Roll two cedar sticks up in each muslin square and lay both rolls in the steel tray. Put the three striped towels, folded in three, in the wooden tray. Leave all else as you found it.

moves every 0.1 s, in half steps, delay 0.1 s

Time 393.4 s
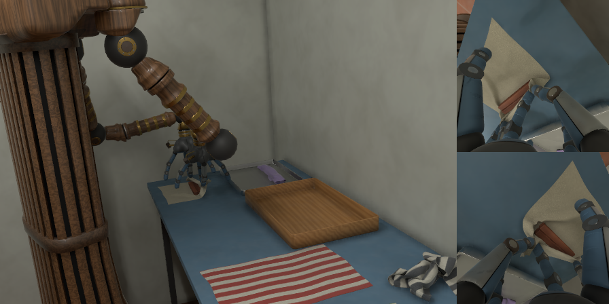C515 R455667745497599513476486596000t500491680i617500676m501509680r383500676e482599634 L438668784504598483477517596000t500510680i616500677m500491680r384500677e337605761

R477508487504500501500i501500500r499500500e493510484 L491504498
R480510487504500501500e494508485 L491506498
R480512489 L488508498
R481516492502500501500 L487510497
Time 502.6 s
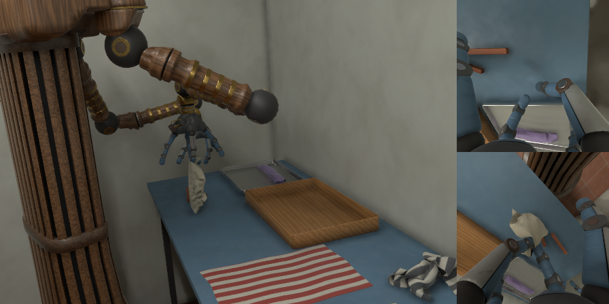C515 R452623693500600500476500597000t500491680i619500676m500511680r381500676e517564612 L454655790505598480425517564023t500521679i646500658m500478679r354500657e351597773

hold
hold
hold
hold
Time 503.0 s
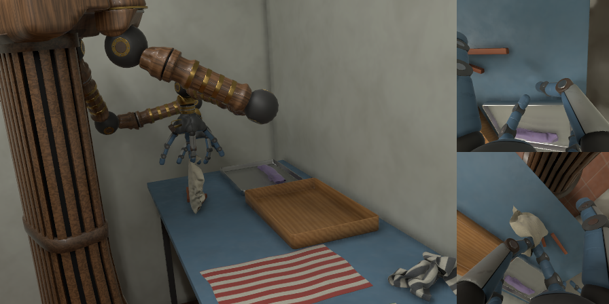C515 R452623693500600500476500597000t500491680i619500676m500511680r381500676e517564612 L454655790505598480425517564023t500521679i646500658m500478679r354500657e351597773

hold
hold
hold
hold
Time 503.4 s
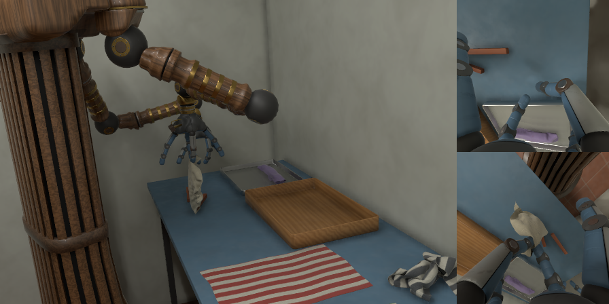C515 R452623693500600500476500597000t500491680i619500676m500511680r381500676e517564612 L454655790505598480425517564023t500521679i646500658m500478679r354500657e351597773

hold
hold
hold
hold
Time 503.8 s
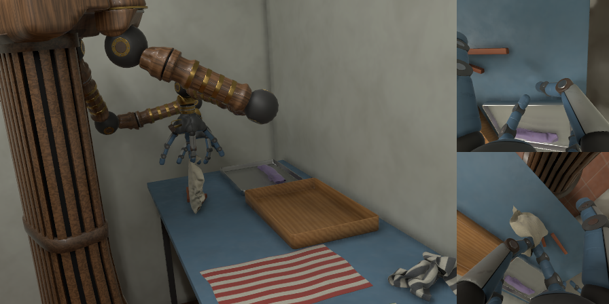C515 R452623693500600500476500597000t500491680i619500676m500511680r381500676e517564612 L454655790505598480425517564023t500521679i646500658m500478679r354500657e351597773

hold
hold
R499498494
R502496491
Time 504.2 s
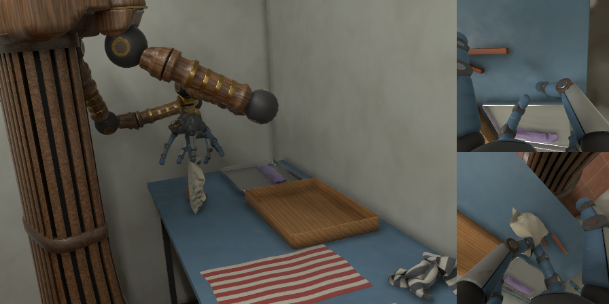C515 R452623693500600500476500597000t500491680i619500676m500511680r381500676e517564612 L454655790505598480425517564023t500521679i646500658m500478679r354500657e351597773

R506494487
R507492482
R505490481
R507492482
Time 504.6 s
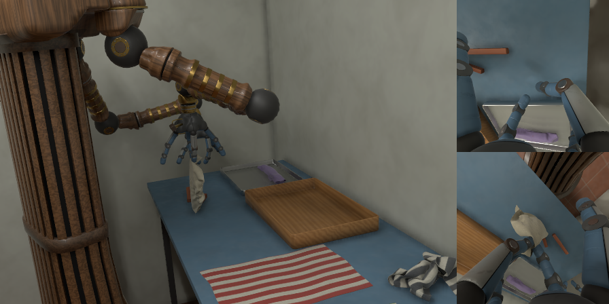C515 R454622690500600500476500597000t500491680i619500676m500511680r381500676e518563608 L454655790505598480425518564023t500521679i646500658m500478679r354500657e351597773

R508492483
R505492484
R505492484e507488482
R507492482e505486484
